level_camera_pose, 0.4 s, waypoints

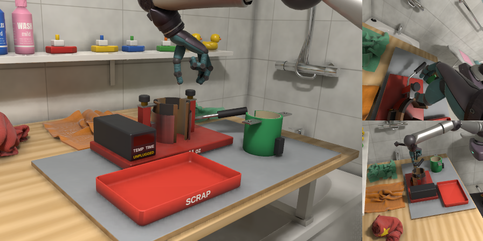R 31 135 933, 0 100 0, 94 0 33, 42, tips 15 18 125, 24 75 125, 6 75 125, -10 40 66, -21 39 59. Camera 324, 1 26 96, 100 -4 0
R508534483500600500594500533042t500500500i500500500m500500500r500500500l500500500

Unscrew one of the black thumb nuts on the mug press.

R508536483500600500596500529042m499500500
